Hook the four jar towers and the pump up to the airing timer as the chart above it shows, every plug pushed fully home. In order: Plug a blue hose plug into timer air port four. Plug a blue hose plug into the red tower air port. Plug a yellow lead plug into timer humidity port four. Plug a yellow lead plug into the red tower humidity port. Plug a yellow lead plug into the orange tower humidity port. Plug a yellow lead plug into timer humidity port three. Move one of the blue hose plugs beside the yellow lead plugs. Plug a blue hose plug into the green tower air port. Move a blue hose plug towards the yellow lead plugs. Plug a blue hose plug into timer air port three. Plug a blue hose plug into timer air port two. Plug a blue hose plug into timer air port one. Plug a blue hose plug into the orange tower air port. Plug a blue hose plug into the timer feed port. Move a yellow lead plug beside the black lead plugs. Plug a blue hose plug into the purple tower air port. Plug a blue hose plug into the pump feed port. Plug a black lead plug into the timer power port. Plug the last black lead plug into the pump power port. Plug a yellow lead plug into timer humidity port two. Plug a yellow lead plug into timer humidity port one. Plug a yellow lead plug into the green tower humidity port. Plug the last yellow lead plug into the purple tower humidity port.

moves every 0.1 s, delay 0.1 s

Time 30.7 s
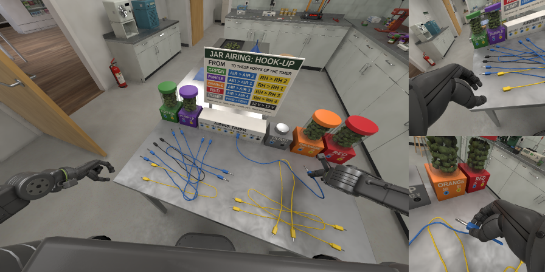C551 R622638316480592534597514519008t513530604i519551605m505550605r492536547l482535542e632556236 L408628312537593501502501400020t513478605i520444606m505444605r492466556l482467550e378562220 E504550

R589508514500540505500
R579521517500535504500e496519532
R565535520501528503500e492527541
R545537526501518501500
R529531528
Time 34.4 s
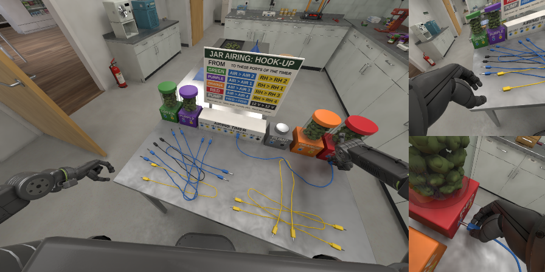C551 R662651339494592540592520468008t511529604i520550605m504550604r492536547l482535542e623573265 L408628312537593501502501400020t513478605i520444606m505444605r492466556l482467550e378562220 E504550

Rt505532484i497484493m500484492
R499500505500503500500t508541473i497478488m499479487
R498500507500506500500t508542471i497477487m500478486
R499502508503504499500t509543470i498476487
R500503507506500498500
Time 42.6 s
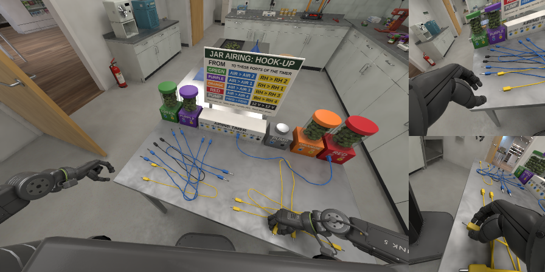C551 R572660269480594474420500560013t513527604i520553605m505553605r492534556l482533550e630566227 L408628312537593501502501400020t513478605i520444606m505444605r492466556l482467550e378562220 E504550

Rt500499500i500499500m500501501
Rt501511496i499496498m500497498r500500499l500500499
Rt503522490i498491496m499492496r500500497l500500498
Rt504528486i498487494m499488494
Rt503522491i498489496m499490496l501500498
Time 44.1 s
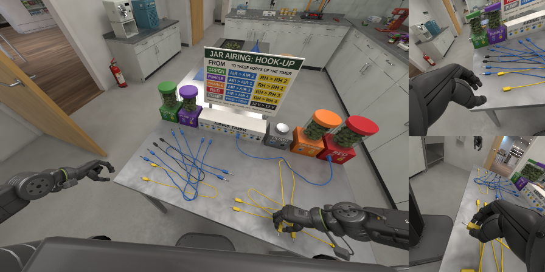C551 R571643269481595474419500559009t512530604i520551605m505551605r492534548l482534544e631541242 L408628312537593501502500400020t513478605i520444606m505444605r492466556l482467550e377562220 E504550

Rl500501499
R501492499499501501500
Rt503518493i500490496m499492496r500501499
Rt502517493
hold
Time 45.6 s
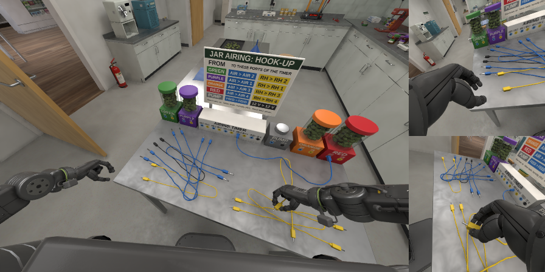C551 R569634286476593472456515589009t512530604i520551605m505551604r491536547l482535543e626529255 L408628312537593501502501400020t513478605i520444606m505444605r492466556l482467550e378562220 E504550

R491498555488544498500m499488494
R491498555488544500500i498487494
R491498555488545502500
R491498554488545503500e471497539
R491498554489545505500e476502532
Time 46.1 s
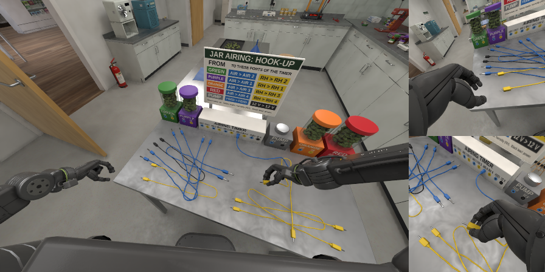C551 R565633308461589474513533594008t513530604i520550605m505551604r491536547l482535543e615525276 L408629312537593501502501400020t513478605i520444606m505444605r492466556l482467550e378562220 E504550

R491498553489544506500e483508525
R492498553490544508500e488514520
R492498550491542509500e493518516
R493498544493537509500e495518513
R495498534495530507500e497517510
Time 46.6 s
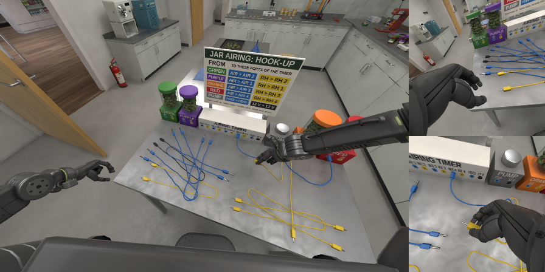C551 R561633330443582490558549565008t513530604i520550605m505551604r491536547l482535543e608528287 L408629312537593501502501400020t513478605i520444606m505444605r492466556l482467550e378562220 E504550

R497498521497519505500e497510507
R499499510e498505504
R500499503500504501500e498501502
Rt502521491i498489496m500490495e499501501
Rt502517493i498491497m500492496
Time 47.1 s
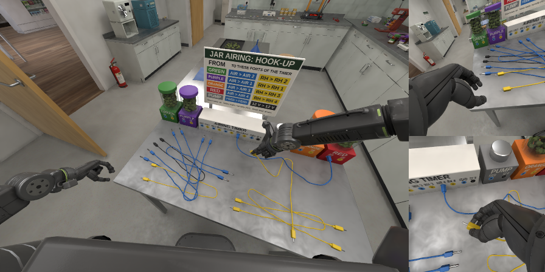C551 R560632340437577502570556545008t513530604i520550605m505551604r491536547l482535543e607532289 L408629312537593501502501400020t513478605i520444606m505444605r492466556l482467550e378562219 E504550

hold
B500501499
B502509491
B504522478
B507535464
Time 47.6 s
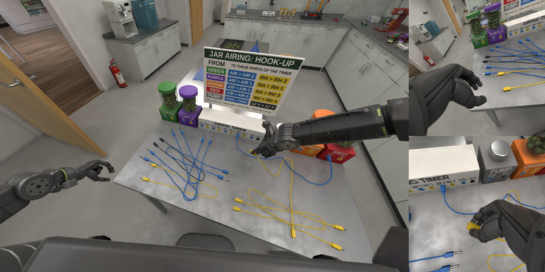C551 R559632340437577503570556545009t513530604i520551605m505551604r491536547l482535543e606532290 L408628312537593501502501400020t513478605i520444606m505444605r492466556l482467550e377562220 E504550

B510546454
B512552448
B512553447
B511549450
B509542458
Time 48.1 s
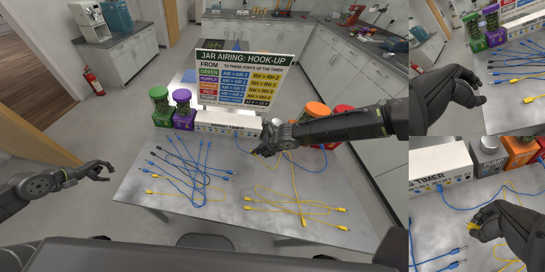C551 R560632340437578503570555545009t513530604i520551605m505551604r491536547l482535543e608532289 L408629312538593501502501400020t513478605i520444606m505444605r492466556l482467550e379562220 E504550

B506530470
B503515485
hold
hold
hold
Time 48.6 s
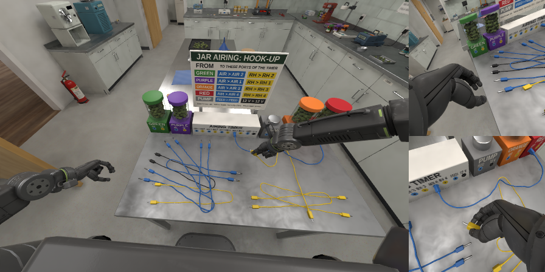C551 R561632339437578503570555545009t513530604i520551605m505551604r491536547l482535543e609532288 L409629312538593501501500400021t513478605i520444606m505444605r492466556l482467550e380562219 E504550

hold
hold
hold
hold
hold
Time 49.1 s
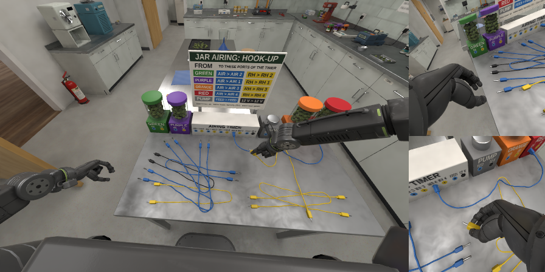C551 R560632340437578503570555545009t513530604i520551605m505551604r491536547l482535543e607532289 L408629312538593501502501400021t513478605i520444606m505444605r492466556l482467550e378562219 E504550

R513500493500505500500
R526500486500510500500
R546500477501518499500
R561499469501524499500t501516494i498490496
R573499463501529499500t501518493i498489496m500491496
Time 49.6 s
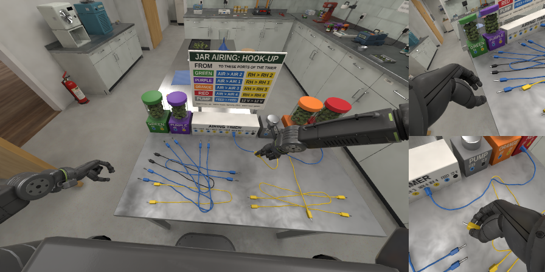C551 R566632337438578508574555539009t513530604i520551605m505551604r491536547l482535543e611532284 L408629312538593501502501400021t513478605i520444606m505444605r492466556l482467550e378562219 E504550

R578500460501532499500t502520491i498488495m500490495
R580500459500533498500t503523490i498487495m500488495
R580501459500533498500t503525488i498486494m499488494e532528419
R575501461500532498500i498487495e522522427
R568502463500530498500e511507446
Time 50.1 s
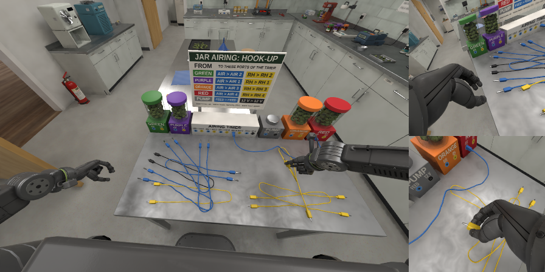C551 R596631323448579534585553506008t512530604i519550605m506551604r491536547l482535543e628538256 L408628312537593501502501400021t513478605i520444606m505444605r492466556l482467550e377562220 E504550

R558502468499526499500
R549501474499522499500
R535500482499515499500
R521499489
Rt504522490i499487495
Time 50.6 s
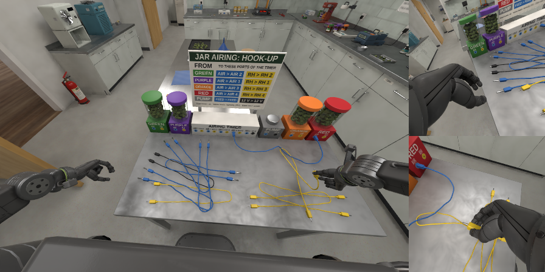C551 R619632312463579549582552477008t512530603i519551605m505551604r491536547l482535543e630536242 L408628312537593501501501400021t513478605i520444606m505444605r492466556l482467550e377562220 E504550

Rt503516494i500490496m500491496
R501499498500501499500
Rt502516494
R500500499i498491497
hold
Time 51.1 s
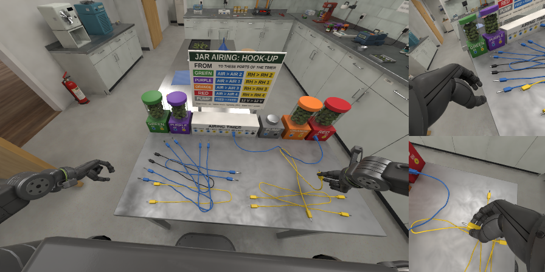C551 R622632311465579550582552474009t512529604i520550605m505551604r491536547l482535543e630535242 L408628312537593501502501400021t513478605i520444606m505444605r492466556l482467550e377562220 E504550

hold
B500501502
B499504511
B497509525
B494515540
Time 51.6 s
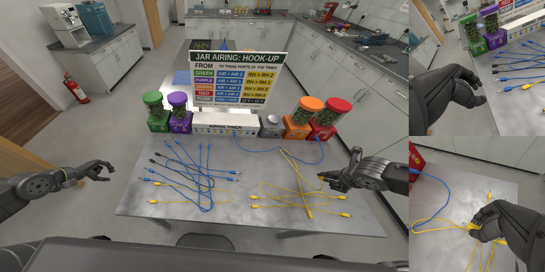C551 R622632311465579550582552474009t512529604i519550605m506551604r491536547l482535543e629535242 L408628312537593501502501400021t513478605i520444606m505444605r492466556l482467550e377562220 E504550

B493520553
B491524563
B490526571
B489528575
B489528575
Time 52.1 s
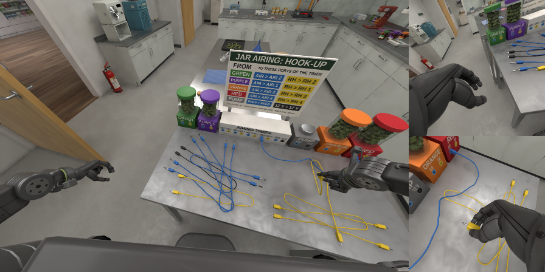C551 R622632311466580550582551474009t512529604i519550605m505551604r491536547l482535543e630535241 L408628312537593501502501400021t513478605i520444606m505444605r492466556l482467550e378562219 E504550

B490527572
B491524567
B492521558
B493517546
B496512532
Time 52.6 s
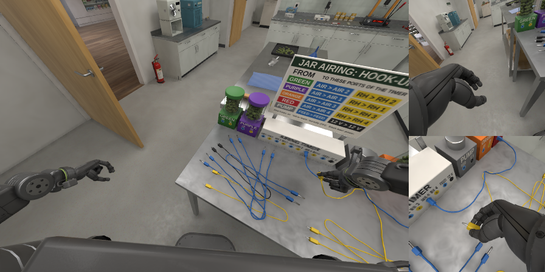C551 R622632311466580550582551474009t512529604i519550605m505551604r491536547l482535543e631535242 L408628312538593501502501400021t513478605i520444606m505444605r492466556l482467550e378562220 E504550

B498506517
hold
hold
hold
hold
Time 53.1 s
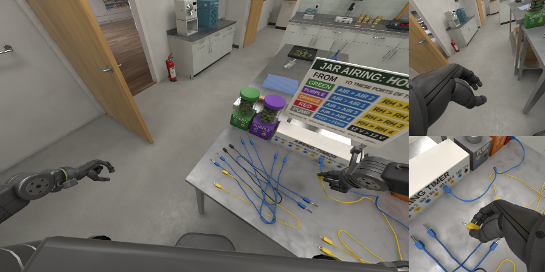C551 R622632311466580550582551474009t512529604i519550605m505551604r491536547l482535543e630535242 L408628312537593501501501400021t513478605i520444606m505444605r492466556l482467550e378562220 E504550

hold
hold
hold
R513504502500504500500
R527508506500509500500
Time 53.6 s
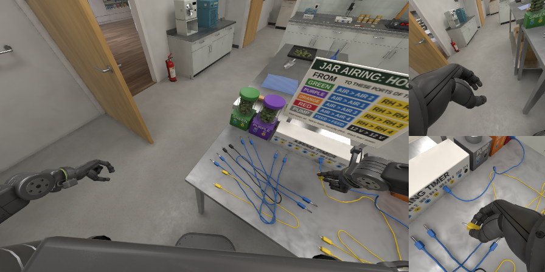C551 R622632311466580550582551474009t512529604i519550605m505551604r491536547l482535543e630535242 L408628312537593501502501400021t513478605i520444606m505444605r492466556l482467550e378562220 E504550

R547515512500515499500
R561520517500520498500
R562531517500520498500t503520492i499490496m499490495e500606474
R555541515500517499500t503523490i498489495m499489494
R541545517500512499500t504525488i498487495m499488494
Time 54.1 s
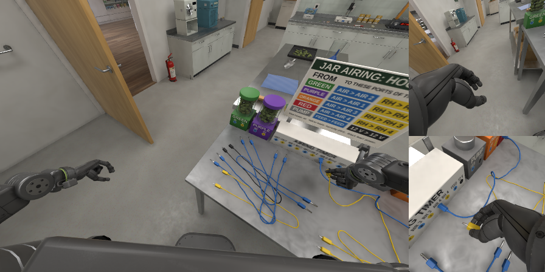C551 R639638317476580555577550460009t512529604i520550605m505551604r491536547l482535543e632553237 L408628312537593501502501400021t513478605i520444606m505444605r492466556l482467550e378562220 E504550

R528540523
R516528523
R508516517
R503506508500501499500
hold
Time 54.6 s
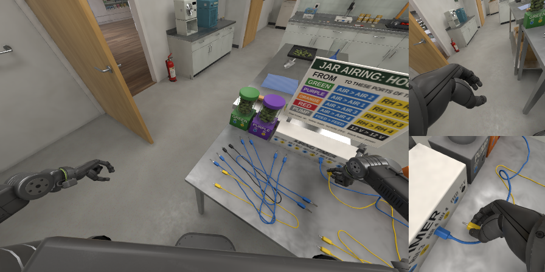C551 R652651324482580557572550452008t513530604i519551605m505551604r491536547l482535543e625583240 L408628312537593501502501400021t513478605i520444606m505444605r492466556l482467550e377562220 E504550

Rt502517493i499490496m500491496
Rt502516494
Ri499491497
Rm499492496
hold
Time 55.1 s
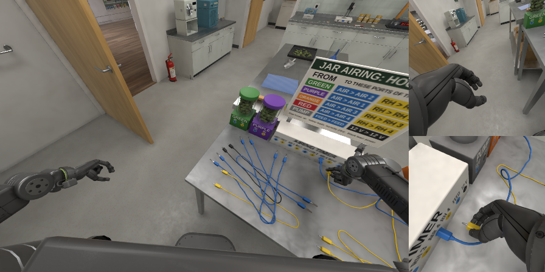C551 R652652325483580557572550451009t513529604i520550605m506551604r491536547l482535543e625584241 L408628312537593501502501400021t513478605i520444606m505444605r492466556l482467550e377562220 E504550

hold
hold
hold
hold
hold
R504500505497501502500
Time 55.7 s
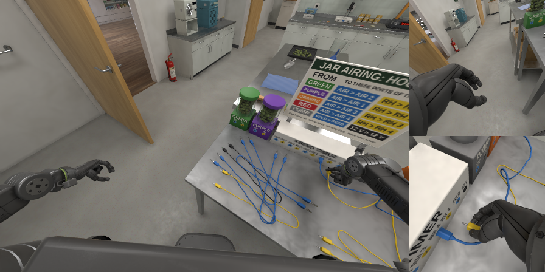C551 R652652325483580557572550452009t513529604i520550605m505550604r491536547l482535543e625584241 L408628312537593501502501400021t513478605i520444606m505444605r492466556l482467550e377562220 E504550

R508501511495502504500
R510501516495502504500
R510500517
R507500513t502521491i498490496m500491496
R504499507t502519493i498491497m500492497
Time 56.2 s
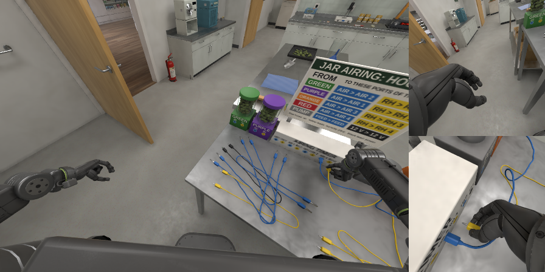C551 R655652329480582553569550448009t513529604i520550605m505550604r491536547l482535543e622587248 L408628312537593501502501400021t513478605i520444606m505444605r492466556l482467550e377562220 E504550

Rt502518493m500493497
hold
Rm499492496
hold
hold
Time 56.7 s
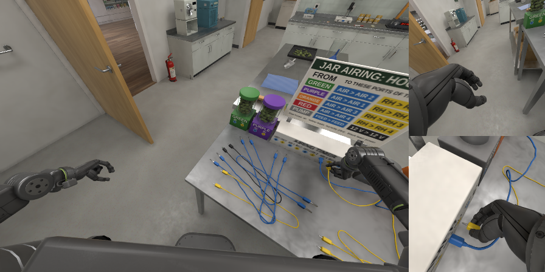C551 R656652331481582553569550448009t512529604i520550605m505551604r491536547l482535543e621588251 L408628312537593501502501400021t513478605i520444606m505444605r492466556l482467550e377562220 E504550

hold
R501499499501501499500
R502499500
R503499502501501499500
R503499504
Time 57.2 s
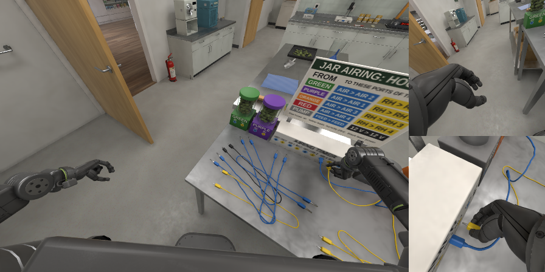C551 R656652331482582554569550447009t512529604i520550605m505551604r491536547l482535543e621588250 L408628312537593501502501400021t513478605i520444606m505444605r492466556l482467550e377562220 E504550

R504499506
R505499507
R504499506
hold
R502500502t504520492i499490496m500490496
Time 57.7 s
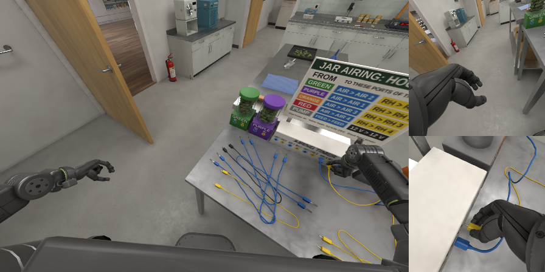C551 R658652333482582554569550447009t511529604i519550605m505551604r491536547l482535543e620589254 L408628312537593501502501400021t513478605i520444606m505444605r492466556l482467550e378562220 E504550

Rt505523490i498488495m500489495
Rt505525488i498487494m500488494
hold
Rt506525488i498488495
R500500502500501500500t507532483i497484493m498484492
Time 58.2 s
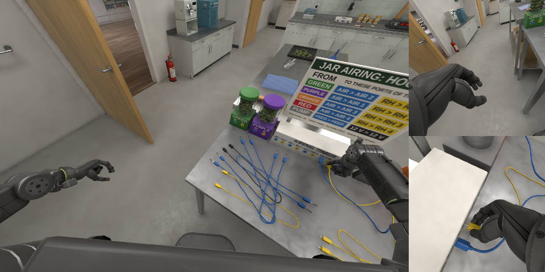C551 R658652333482582554569550447008t511530603i520550605m506551604r491536547l482535543e620589254 L408628312537593501502501400021t513478605i520444606m505444605r492466556l482467550e378562220 E504550

R499499504499504501500t509540473i497479489m498479488
R499499505499506501500t509540472i498478488
R500501505501506499500t510541471i499476488m503480488
R502502507504504497500t509541472m500479488
R504501507503500498500
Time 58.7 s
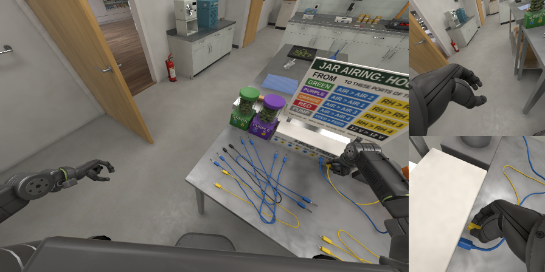C551 R658652335485582555566550444007t511530603i519550605m504551604r491536547l482535543e619589257 L408628312537593501502501400021t513478605i520444606m505444605r492466556l482467550e378562220 E504550

R506500508501497500500
R507498510498497502500
R506498511497499503500t511540472i497477488m498478487
R504499510498501501500
R502499508501502499500t510541471
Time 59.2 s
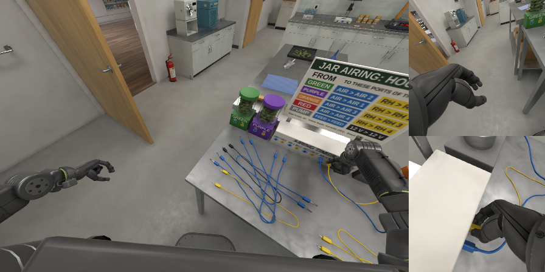C551 R660652336483583553566550444007t509530603i519549605m506551604r491536547l482535543e618589260 L408628312537593501502501400021t513478605i520444606m505444605r492466556l482467550e378562221 E504550

hold
R502500507
hold
hold
R502500504t507529485i498484494m499485493
R501500501t502508498i500496499m500496499
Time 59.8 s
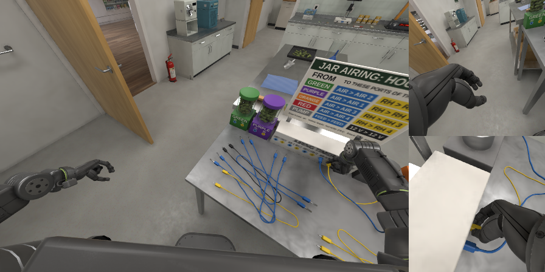C551 R660652337485583554566549443007t508531603i519550605m505551604r491536547l482535543e618589261 L408628313537593501502501400021t513478605i520444606m505444605r492466556l482467550e378562221 E504550

R501500500t500499500i500501500m500501500
R501498499t500499500
R503489494t500499500i500502500m500501500
R503477485t501498500i500502500m500502500
R500461470501500500500t502494500i501505500m500504500r500500501l500500501e527466459
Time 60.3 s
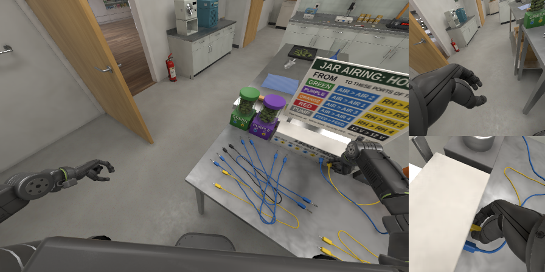C551 R660650335485582555566549443013t507528603i518552605m506554605r491536547l482535543e619589257 L408628312537593501502501400021t513478605i520444606m505444605r492466556l482467550e377562220 E504550

R492451456501498500500t503494501i501504500m500504500r500497503l501498502e535442444
R481450447499488499500t503496501i501502500m500502500r500498505l500498504
R469458448498475497500t503499501m500499500r500499503l500499503
R462473456496463496500r500500502l500500502e514378482
R459486465495456496500r500500502l500501503e501393500
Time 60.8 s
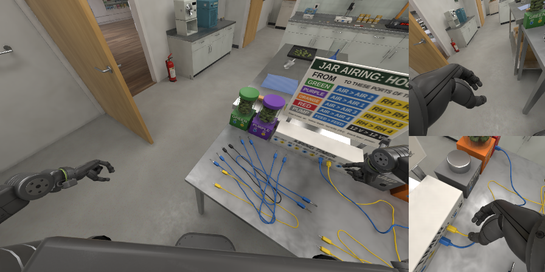C551 R656634319482583553575547453021t511522604i519556605m506557605r492534551l482533546e630566238 L408628312537593501502501400021t513478605i520444606m505444605r492466556l482467550e377562220 E504550

R462495468496453496500t501500500
R466498469497452495500r500500502l500500501
R468499469499451495500r500500502l500500501
R468499470500451494500
R467499470501451494500r500500502
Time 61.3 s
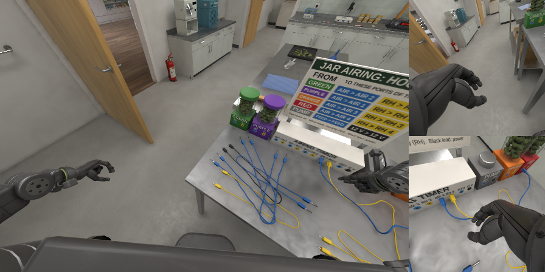C551 R641632306461587531592539506021t512523604i519556605m506556605r492534554l481534549e630533238 L408628312537593501502501400021t513478605i520444606m505444605r492466556l482467550e377562220 E504550

R466499471502452495500
R466499472503452495500l501499501
R466499472504452496500
R466499472505451496500
R466500471506451497500
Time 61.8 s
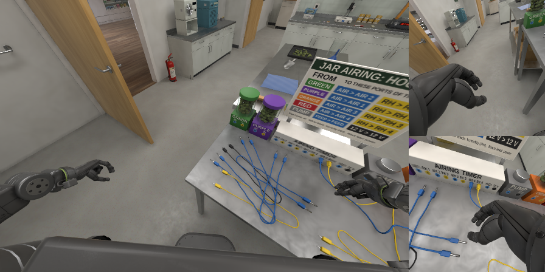C551 R628632295457590506571530563021t512523604i520556605m506556605r492534556l482533550e627525235 L408628312537593501502501400021t513478605i520444606m505444605r492466556l482467550e377562220 E504550

R466500471506452498500
R466500472506452499500
R466500472507452500500
R466499472507452500500
R466499471507452501500
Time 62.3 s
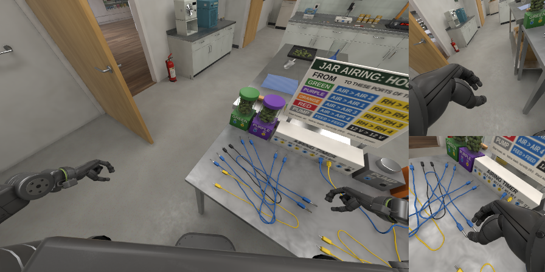C551 R615632284462592487518521596021t512523604i520556605m506556605r492534556l482533550e626522234 L408628312537593501502501400021t513478605i520444606m505444605r492466556l482467550e377562220 E504550

R466499471507452502500
R466500472506451503500
R466500472506451504500e501503513
R466500472505451505500
R466500472504452506500
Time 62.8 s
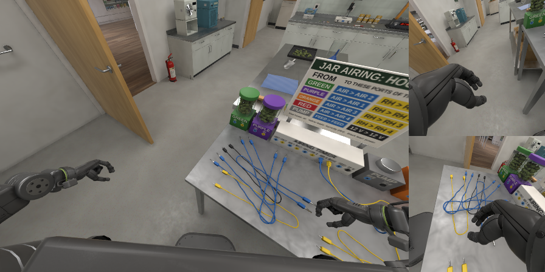C551 R602632273474593474454512588021t512523604i520556605m506556605r492534556l482533550e625521237 L408628312537593501502501400021t513478605i520444606m505444605r492466556l482467550e377562220 E504550

R467500471504452506500
R467500472503453506500
R471500475502458506500
R476500480501465505500
R484500487501477504500
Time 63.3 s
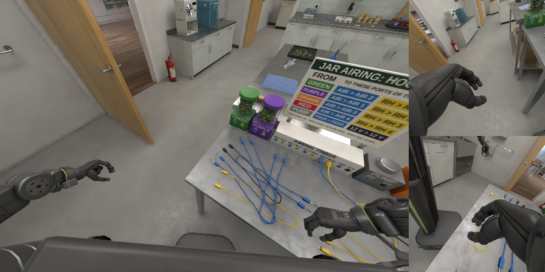C551 R589632262486593465411503545021t512523604i520556605m506556605r492534556l482533550e626522245 L408628312537593501502501400021t513478605i520444606m505444605r492466556l482467550e377562220 E504550

hold
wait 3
R500499499
hold
hold
R500500499
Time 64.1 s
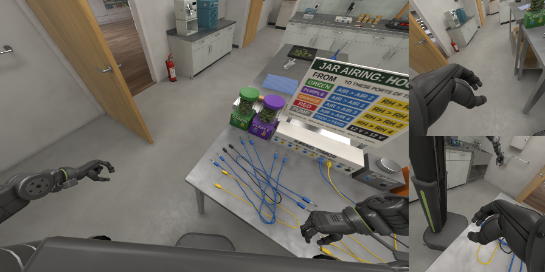C551 R586632260489593464405500531021t512523604i520556605m506556605r492534556l482533550e625523248 L408628312537593501502501400021t513478605i520444606m505444605r492466556l482467550e377562220 E504550

B500494497
B501483491
B502471484
B502460478
B502451473
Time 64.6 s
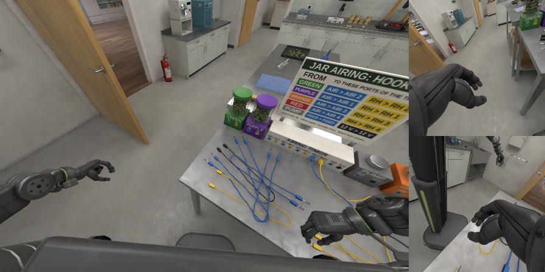C551 R588631259489593464405501531021t512523604i520556605m506556605r492534556l482533550e626523249 L409629312538593501501501400021t513478605i520444606m505444605r492466556l482467550e378562219 E504550

B502443469
B502438466
B502435465
B503436465
B503438466
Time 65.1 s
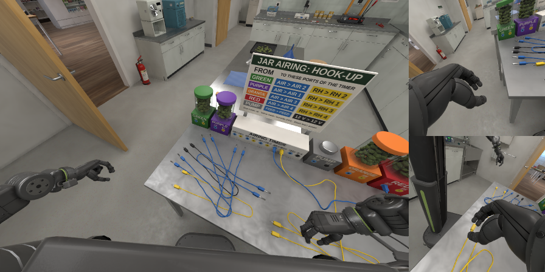C551 R586632259489593464405500531021t512523604i520556605m506556605r492534556l482533550e622523250 L408628312537593501502501400021t513478605i520444606m505444605r492466556l482467550e374562218 E504550

B502443468
B502450472
B502459478
B502469484
B501481490
